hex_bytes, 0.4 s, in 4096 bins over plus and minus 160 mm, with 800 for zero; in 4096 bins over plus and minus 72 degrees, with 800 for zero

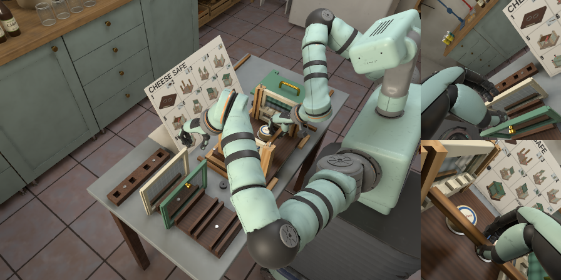R 228 800 716, -1 100 1, -81 -2 59, 9, tips 14 28 105, 20 50 105, 6 50 105. L -42 639 537, 0 100 0, 93 0 -36, 26, tips 12 -20 105, 20 -59 106, 6 -58 105. Base. Camera 917, 0 76 65, 100 0 0

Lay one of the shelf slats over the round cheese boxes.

80380380D800800800FFF7F07AD82180C83480F801825810800800800800800800AC2800800800800800800800800800800800800
